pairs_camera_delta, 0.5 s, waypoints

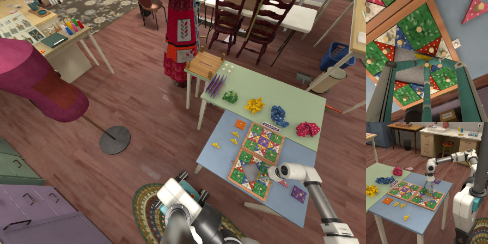R 542 373 919, 1 45 89, -4 89 -45, 8, tips 0 -11 199, 9 5 199, -9 5 199. Base. Camera 1037, -1 -46 -89

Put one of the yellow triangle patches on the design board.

position x=+3 y=+9 z=+10 rotation rx=+0.0 ry=+0.1 rz=+0.4 grip=-8 thumb thumb_x=+0 thumb_y=+4 thumb_z=-1 index index_x=-6 index_y=-4 index_z=-2 middle middle_x=+6 middle_y=-4 middle_z=-2 | base forward=+0 left=+0 turn_left=+0.0
